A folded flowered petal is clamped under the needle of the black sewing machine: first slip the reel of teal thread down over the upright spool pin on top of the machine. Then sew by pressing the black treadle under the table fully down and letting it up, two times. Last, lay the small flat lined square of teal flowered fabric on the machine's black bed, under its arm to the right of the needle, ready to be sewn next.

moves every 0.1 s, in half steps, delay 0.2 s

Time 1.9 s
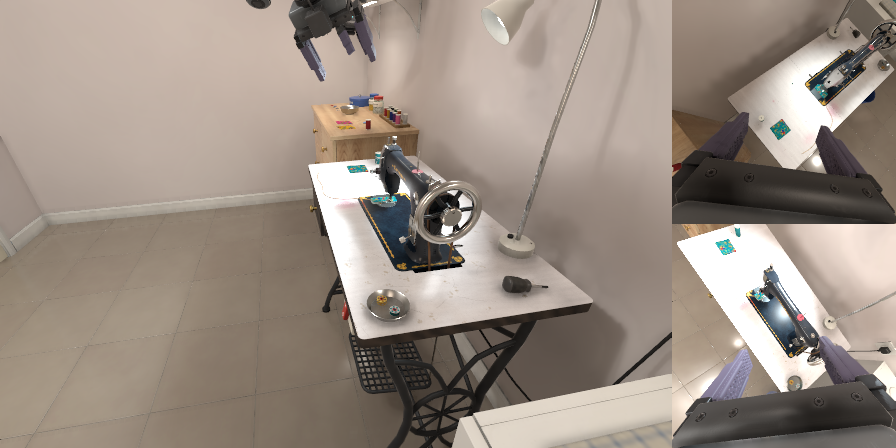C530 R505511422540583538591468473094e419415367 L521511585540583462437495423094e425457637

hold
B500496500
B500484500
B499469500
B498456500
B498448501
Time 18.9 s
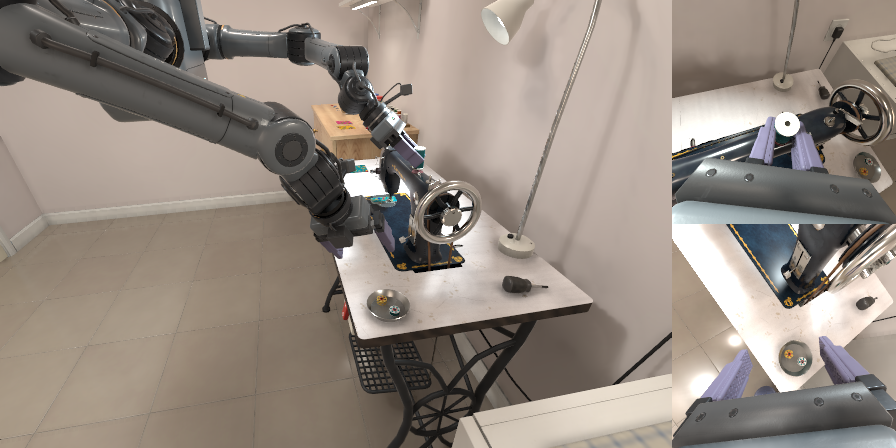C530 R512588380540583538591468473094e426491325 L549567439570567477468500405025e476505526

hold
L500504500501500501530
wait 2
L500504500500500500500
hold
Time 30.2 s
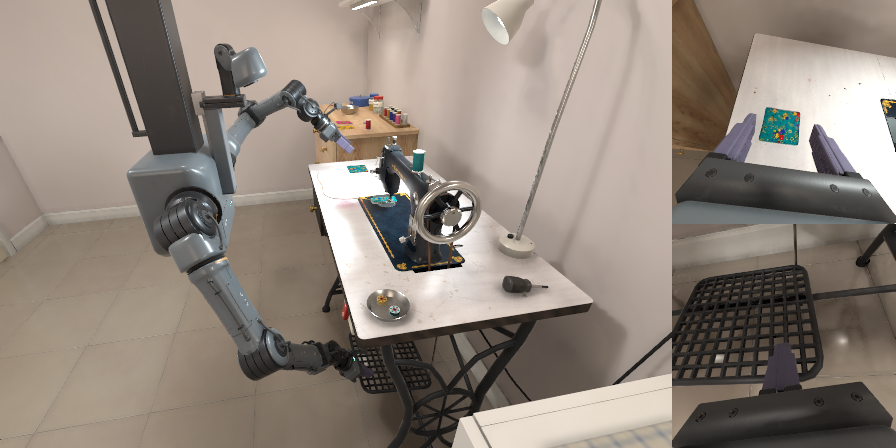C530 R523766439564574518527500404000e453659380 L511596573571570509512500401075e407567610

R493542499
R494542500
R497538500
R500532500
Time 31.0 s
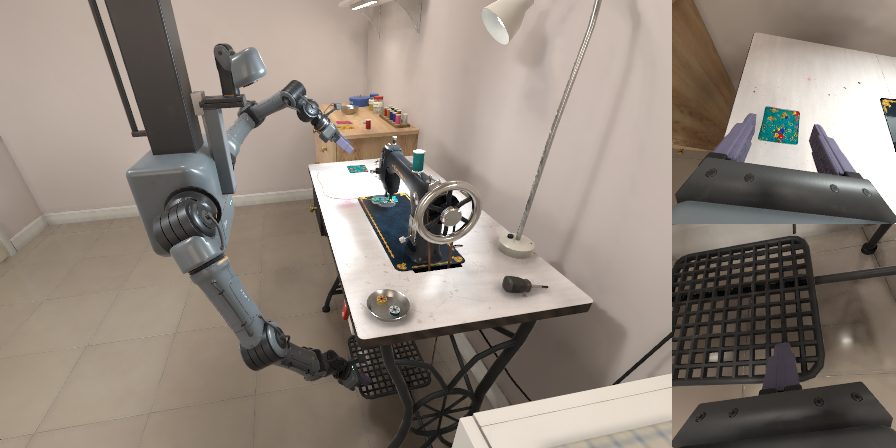C530 R522775439565574518527500404000e451663388 L510596573571570509512500401075e407567610

R503502503500500500505
hold
hold
R504514493
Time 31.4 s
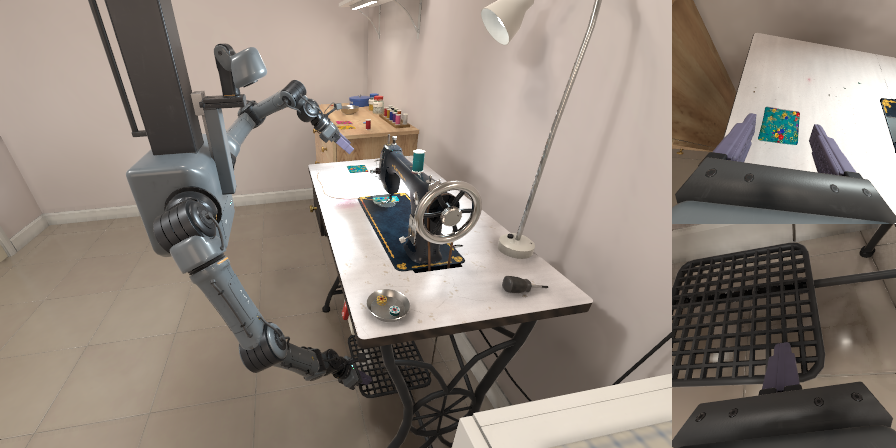C530 R522774440565573520527501404007e451663387 L510596572571570509512500401075e407567610

R504512493
R500510500
hold
R499510499 L500500503
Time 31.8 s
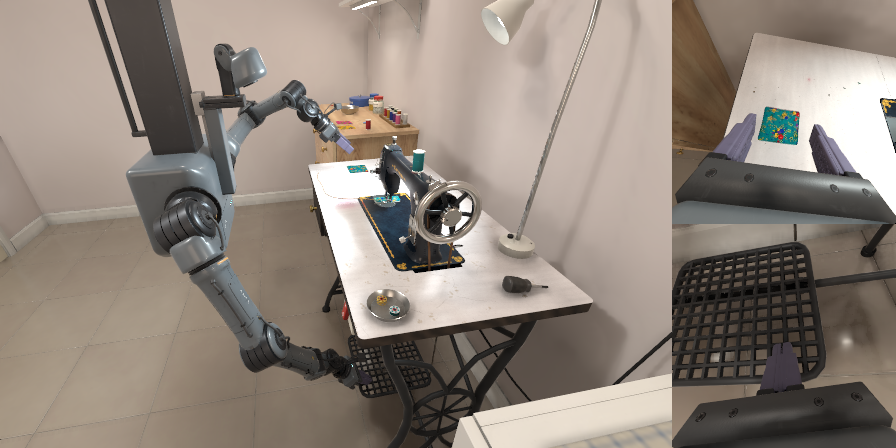C530 R522773439565573519527501404001e451662386 L510596572571570509512500401075e407567610

R499510499
R499510499
R496510499
R496510499
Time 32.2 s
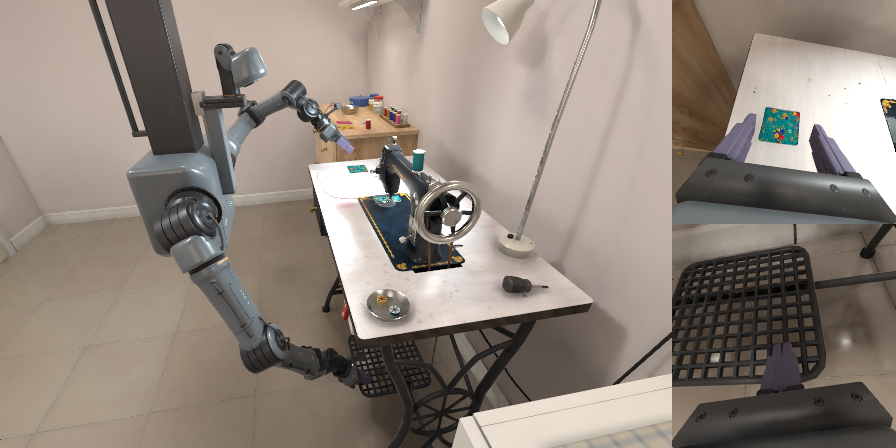C530 R522773439566573519527501404001e451662385 L511596573571570509512500401075e407568610

R496510499
R494510498
hold
hold
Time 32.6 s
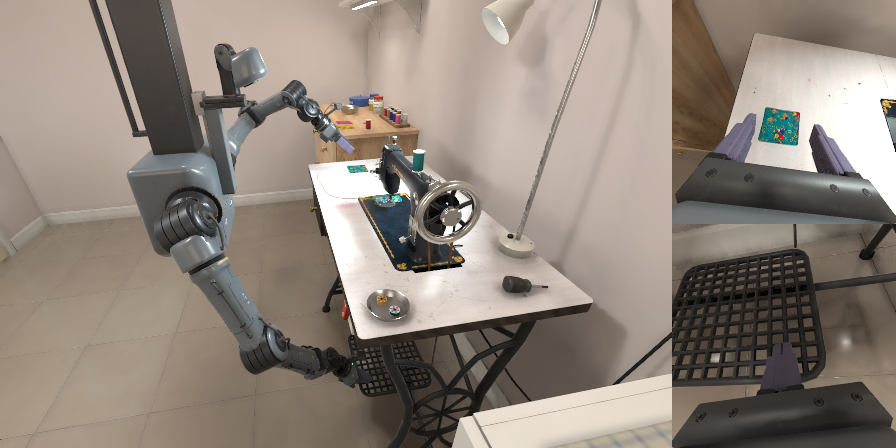C530 R522771439566573519527501404001e451662384 L511596573571570509512500401075e407568610

R496494499
R499474499
R497472497
R496478496
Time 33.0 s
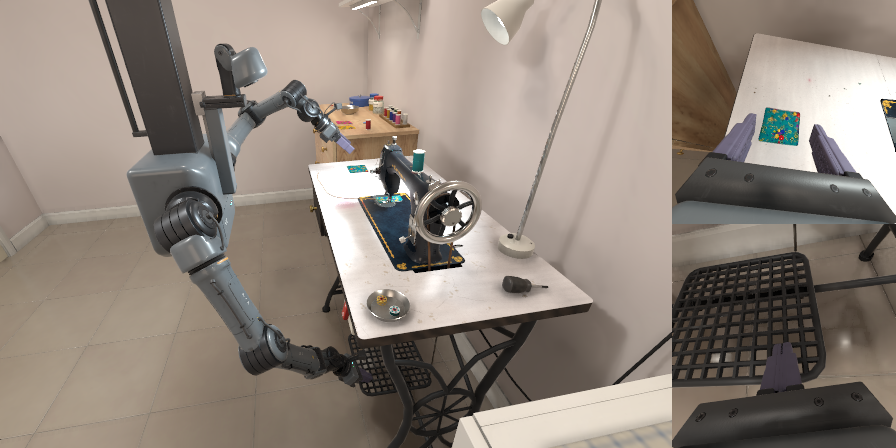C530 R523768440566573519527501404001e452660380 L511596573571570509512500401075e407568610

R500480500
R501492501
hold
hold
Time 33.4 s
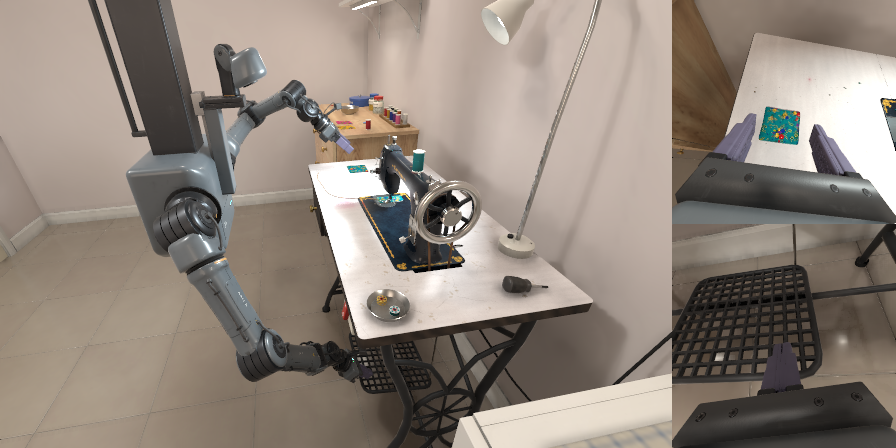C530 R522764439565574518527501404000e452658377 L510596573571570509512500401075e407567610

R500504500
R501508499499500501500
R501516499
R501524501
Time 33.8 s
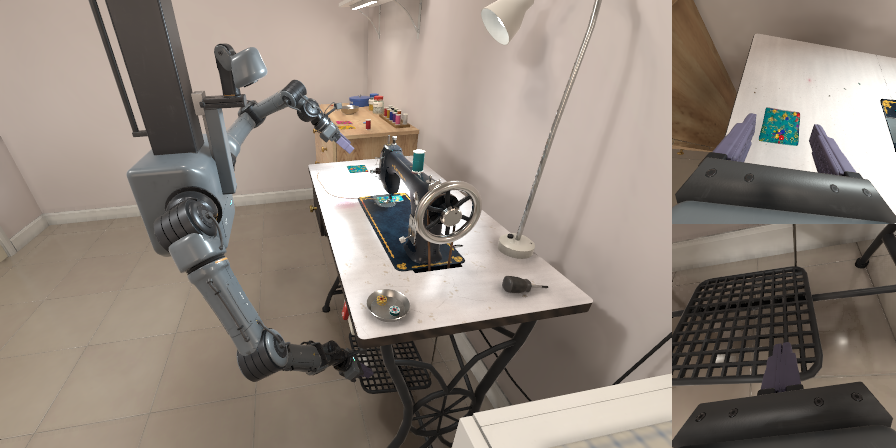C530 R523764439565574518527500404000e453658378 L511596573571570509512500401075e407567610

R497532503
R494534500
R493542499
R494542500
